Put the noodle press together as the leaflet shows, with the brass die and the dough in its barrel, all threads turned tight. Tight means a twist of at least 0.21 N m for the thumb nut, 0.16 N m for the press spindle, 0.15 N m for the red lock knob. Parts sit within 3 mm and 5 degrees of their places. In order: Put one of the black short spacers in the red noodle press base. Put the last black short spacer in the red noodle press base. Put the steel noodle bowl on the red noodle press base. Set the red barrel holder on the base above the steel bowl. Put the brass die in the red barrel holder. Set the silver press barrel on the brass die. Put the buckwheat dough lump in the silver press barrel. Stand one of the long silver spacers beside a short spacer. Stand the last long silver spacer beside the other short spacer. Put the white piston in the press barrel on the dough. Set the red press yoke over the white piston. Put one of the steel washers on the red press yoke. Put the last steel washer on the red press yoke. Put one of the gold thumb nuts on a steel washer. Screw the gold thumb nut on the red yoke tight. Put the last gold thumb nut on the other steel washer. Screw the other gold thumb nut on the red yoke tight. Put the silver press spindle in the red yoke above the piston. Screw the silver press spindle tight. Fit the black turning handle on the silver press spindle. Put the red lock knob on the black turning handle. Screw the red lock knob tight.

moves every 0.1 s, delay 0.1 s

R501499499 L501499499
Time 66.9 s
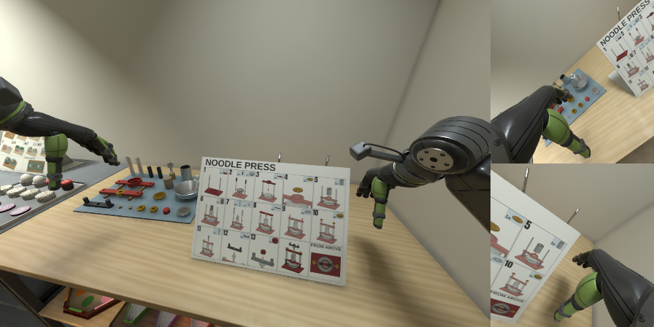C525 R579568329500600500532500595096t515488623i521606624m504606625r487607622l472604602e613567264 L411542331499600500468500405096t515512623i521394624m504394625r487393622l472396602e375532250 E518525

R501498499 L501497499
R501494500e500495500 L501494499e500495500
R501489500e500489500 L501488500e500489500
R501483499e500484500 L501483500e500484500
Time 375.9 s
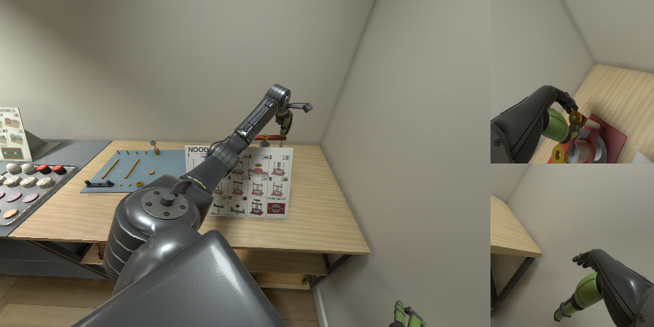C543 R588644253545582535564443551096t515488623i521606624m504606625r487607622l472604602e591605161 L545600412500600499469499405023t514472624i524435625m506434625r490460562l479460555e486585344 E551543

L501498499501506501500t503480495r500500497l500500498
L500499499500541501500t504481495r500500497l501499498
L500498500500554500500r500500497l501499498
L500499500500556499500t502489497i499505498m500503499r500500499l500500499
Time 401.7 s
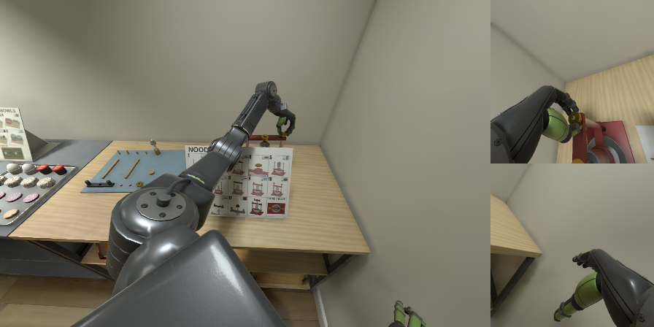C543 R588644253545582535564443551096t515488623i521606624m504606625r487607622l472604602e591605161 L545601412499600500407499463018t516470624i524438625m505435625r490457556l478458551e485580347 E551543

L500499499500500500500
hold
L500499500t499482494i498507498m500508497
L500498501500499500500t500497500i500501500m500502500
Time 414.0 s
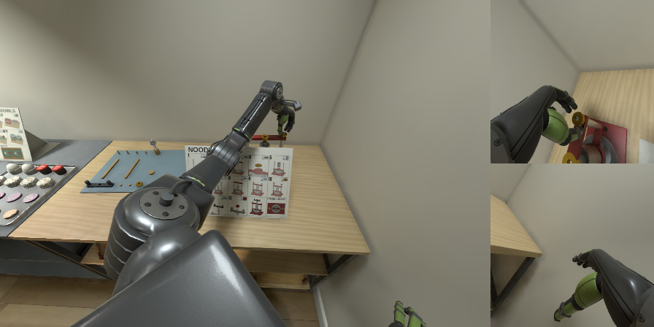C543 R588644253545582535564443551096t515488623i521606624m504606625r487607622l472604602e590605160 L544595412499600500426499433036t515479624i524428625m506428625r490461564l478460558e483582346 E551543

L465479507500498500500r500499501
L454490510500498500500r500499501
L449499512500498500500l501501501
L448502512500497500500
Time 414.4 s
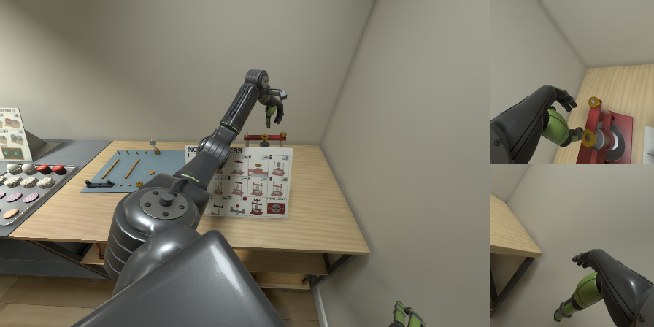C543 R588644253545582535564443551096t515488623i521606624m504606625r487607622l472604602e590605160 L526590417499600500428500430042t515481624i524424625m506425625r490460566l478461559e473581348 E551543

L449501511500497500500
L449502509500497500500
L448504507500496500500
L447505504500495500500
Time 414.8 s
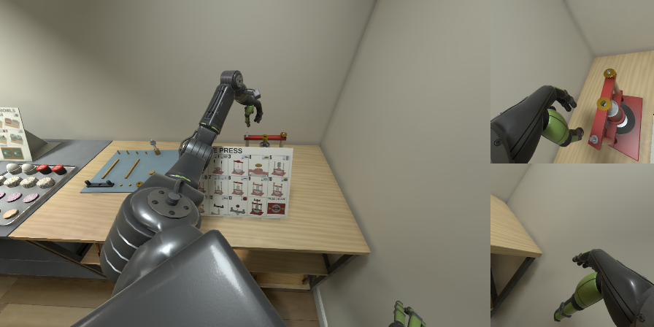C543 R588644253545582535564443551096t515488623i521606624m504606625r487607622l472604602e591605160 L504592421500600500432500427042t515481624i524424625m506425625r490460566l479461560e459582347 E551543

L447507502500495500500
L448509499500494500500
L449512496500493500500
L449514492499492500500
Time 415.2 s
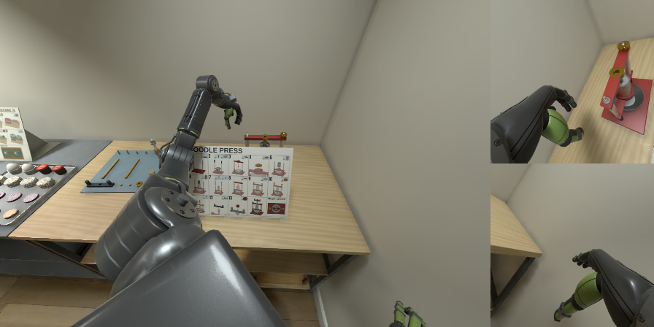C543 R588644253545582535564443551096t515488623i521606624m504606625r487607622l472604602e591605160 L481596422500600500439500421042t515481624i524424625m506425625r490460566l479461560e444585342 E551543

L450515489499491500500
L451516487500491501500e482519481
L452518485500491501500e487521481
L452519485499491501500
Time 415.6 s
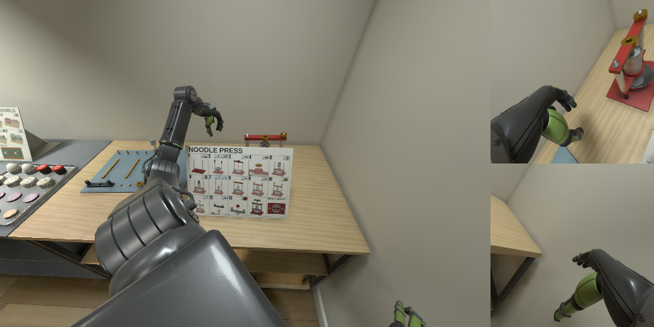C543 R588644253545582535564443551096t515488623i521606624m504606625r487607622l472604602e591605160 L460604417501600500450501414042t515481624i524424625m506425625r490460566l479461560e436593333 E551543

L452519485499490501500
L453519484500490501500
L453519484500490500500
L453519484499491500500
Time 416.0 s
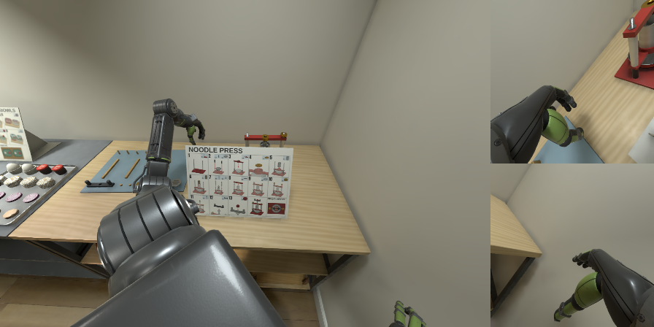C543 R588644253545582535564443551096t515488623i521606624m504606625r487607622l472604602e591605160 L439612412501600500463501407042t515481624i524424625m506425625r490460566l479461560e431600324 E551543

L453519484499491501500
L453519484500491501500
L454520483500492500500
L454520482499493500500
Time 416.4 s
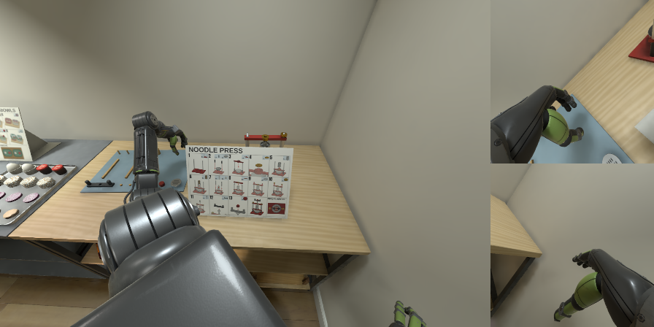C543 R588644253545582535564443551096t515488623i521606624m504606625r487607622l472604602e591605161 L418621405502600500475500403042t515481624i524424625m506425625r490460566l479461560e427605317 E551543

L454519480499494501500
L455519479500495501500
L456519479500495501500
L457519478500496501500
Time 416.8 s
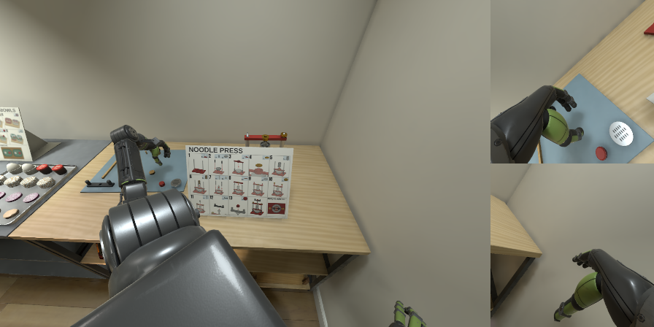C543 R588644253546582535564443551096t515488623i521606624m504606625r487607622l472604602e591605161 L398630397501600499483500401042t515481624i524424625m506425625r490460566l479461560e423606311 E551543

L457519477500497501500
L457519477500497501500
L458519477
L460518478500498500500
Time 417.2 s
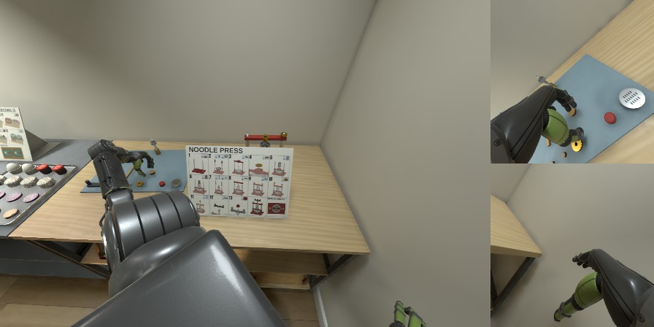C543 R588644253546582535564443551096t515488623i521606624m504606625r487607622l472604602e591605161 L379639387501600500487500401042t515481624i524424625m506425625r490460566l479461560e418604306 E551543

L467517482
L480516488500499501500
L491513494
L498506498
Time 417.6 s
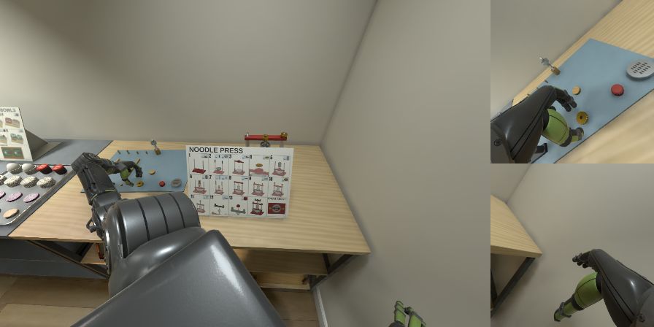C543 R589644253546582535564443551096t515488623i521606624m504606625r487607622l472604602e592605161 L369647382502600500489500401042t515481624i524424625m506425625r490460566l479461560e415601305 E551543

hold
hold
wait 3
L502499501
hold
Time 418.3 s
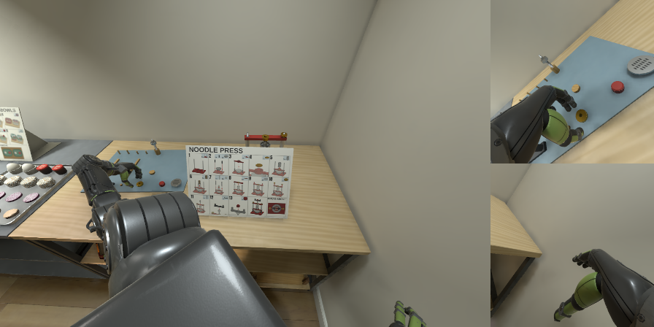C543 R589644253546582535564443551096t515488623i521606624m504606625r487607622l472604602e591605161 L369647382501600500489500401042t515481624i524424625m506425625r490460566l479461560e415601305 E551543

hold
hold
L505504502500499501500
L508511505500498501500
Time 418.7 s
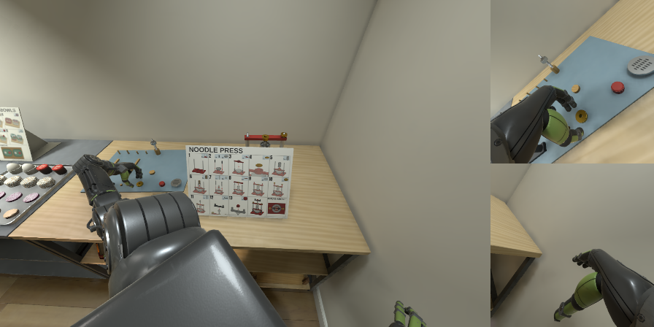C543 R589644253546582535564443551096t515488623i521606624m504606625r487607622l472604602e591605161 L369648383501600500489500401042t515481624i524424625m506425625r490460566l479461560e415602305 E551543

L506513503
L503511500
L501507499
hold
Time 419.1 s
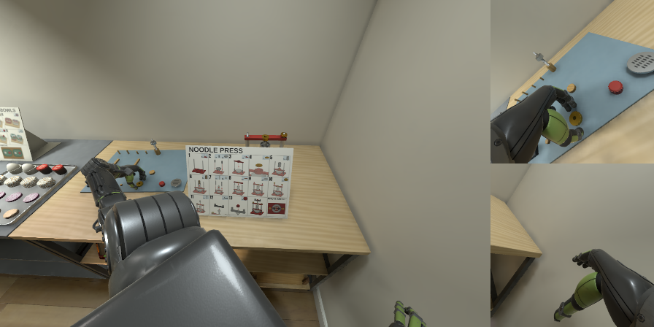C543 R588644253546582535564443551096t515488623i521606624m504606625r487607622l472604602e591605161 L371654384500600500490500400042t515481624i524424625m506425625r490460566l479461560e417603306 E551543

L501498500
Lt500494500i500505500m500506500
Lt500488500i500511500m500512500
Li500511500
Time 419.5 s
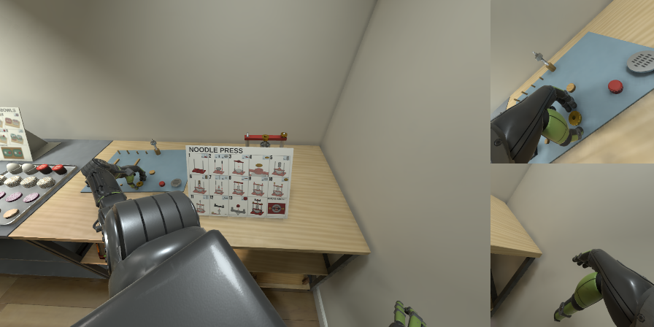C543 R588644253546582535564443551096t515488623i521606624m504606625r487607622l472604602e591605161 L371653384500600500490500400031t515476624i524430625m506431625r490460566l479461560e417603306 E551543

Lt500496499i500501500m500501499l500500499
Lt501494498i499500499m500501498r500500498l500500498
Lt501490497i499502499m500504498r500500497l501500497
Lr500500497
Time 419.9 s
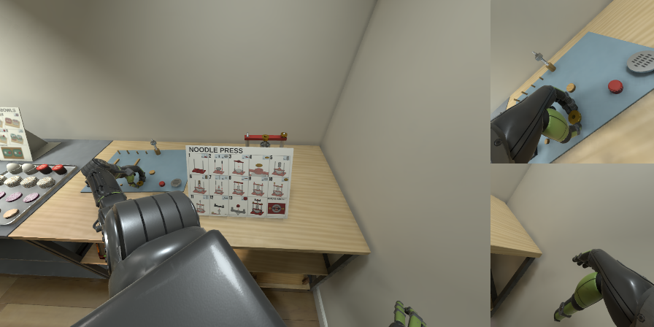C543 R588644253546582535564443551096t515488623i521606624m504606625r487607622l472604602e591605161 L371653384500600500490500400022t516470624i523433625m506433625r490460563l479461557e417603306 E551543

Li500505499m500506498r500500497l501499497
Lt500492498r500500497
Lr500500497l500500498
Lt500491498m500506499r500500497l500500498
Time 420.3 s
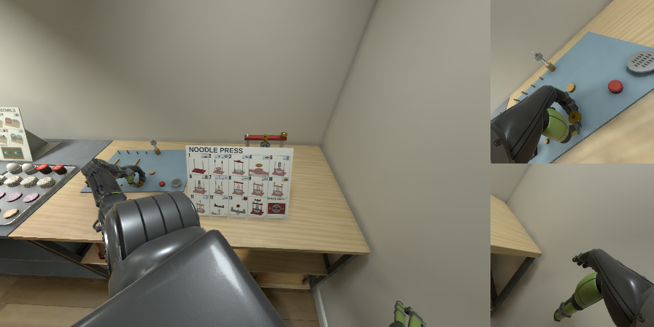C543 R588644253546582535564443551096t515488623i521606624m504606625r487607622l472604602e591605161 L371653384500600500490500400022t516471624i524434625m506434624r490460560l479460555e417603306 E551543

L501497500t500490498i499505499l500500498
L503487500r500499498l500499498
L507475502t500489497m500507498r500499498l500499498
L520470508
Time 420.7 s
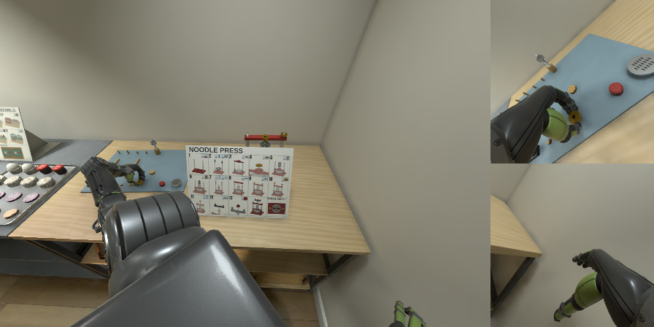C543 R589644253546582535564443551096t515488623i521606624m504606625r487607622l472604602e591605161 L372648384500600500491500400022t515471624i523434625m506434625r490459558l479460552e417603305 E551543

L532469513
L540470517r499499499l500499499e513510505
L543472518e514509508
L543472518
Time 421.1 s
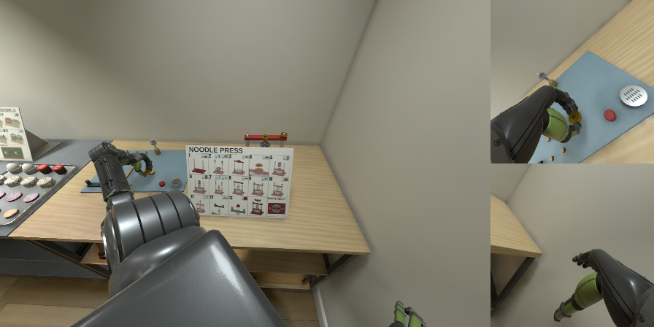C543 R588644253546582535564443551096t515488623i521606624m504606625r487607622l472604602e591605161 L390634392500600500491500400021t515471624i523434625m506434625r490459556l478458551e421607306 E551543

L542472517r500498499
L543473517
L544474516
L544475515
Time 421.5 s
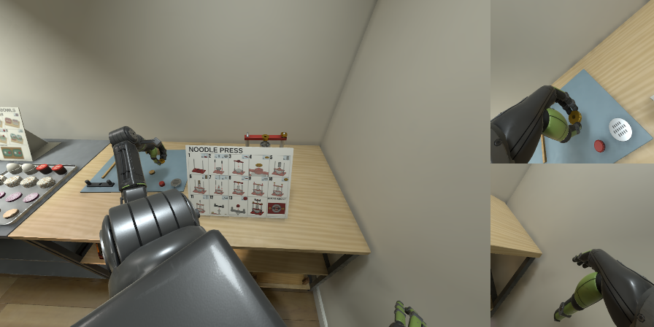C543 R588644253546582535564443551096t515488623i521606624m504606625r487607622l472604602e591605161 L406624398500600500491500400021t515470624i523434625m506434625r490457556l478458551e426608311 E551543

L545476514
L546477514
L547477513
L547479511
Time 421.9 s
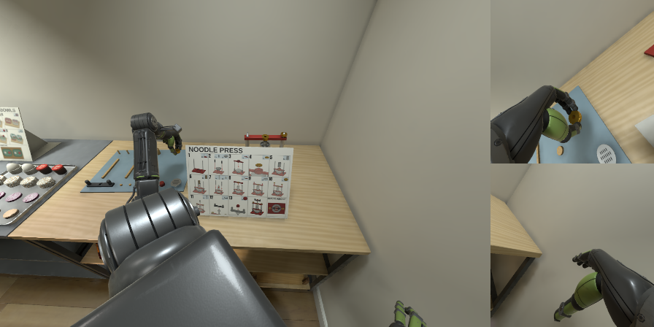C543 R588644253546582535564443551096t515488623i521606624m504606625r487607622l472604602e591605161 L425615404499600499491499400021t515470624i523434625m506434625r490457556l478458551e430607317 E551543

L548479510501500500500
L548480510
L549480510
L548481509
